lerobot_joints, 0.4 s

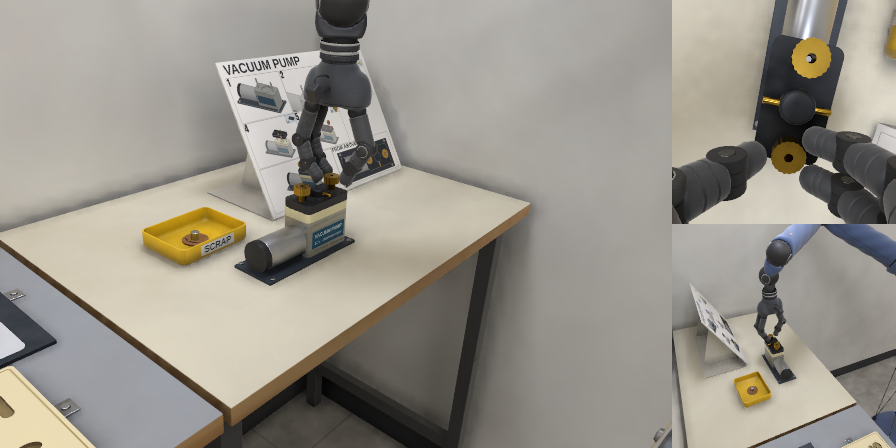R joints 122 29 -118 98 -75 25 131, 801 -159 128, 1 0 -100, 91 41 1, 24, tips 0 -24 177, 15 22 178, -15 23 178. Torso joints 566. Base. Camera 71 351 444, 74 -53 -42, -56 -83 5
{"j1.pos": 122.1, "j2.pos": 28.7, "j3.pos": -118.4, "j4.pos": 97.8, "j5.pos": -74.7, "j6.pos": 25.1, "j7.pos": 131.3, "grip.pos": 16, "thumb_x.pos": 0.0, "thumb_y.pos": -24.2, "thumb_z.pos": 176.9, "index_x.pos": 15.2, "index_y.pos": 22.5, "index_z.pos": 178.0, "middle_x.pos": -15.2, "middle_y.pos": 22.7, "middle_z.pos": 178.0, "t1.pos": 566.3, "forward.pos": 0.0, "left.pos": 0.0, "turn_left.pos": 0.0}

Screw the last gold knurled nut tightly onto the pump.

{"j1.pos": 123.3, "j2.pos": 28.2, "j3.pos": -120.5, "j4.pos": 98.1, "j5.pos": -72.7, "j6.pos": 26.0, "j7.pos": 132.1, "grip.pos": 8, "thumb_x.pos": 0.0, "thumb_y.pos": -18.3, "thumb_z.pos": 176.9, "index_x.pos": 15.2, "index_y.pos": 15.6, "index_z.pos": 178.0, "middle_x.pos": -15.2, "middle_y.pos": 17.7, "middle_z.pos": 178.0, "t1.pos": 566.8, "forward.pos": 0.0, "left.pos": 0.0, "turn_left.pos": 0.0}
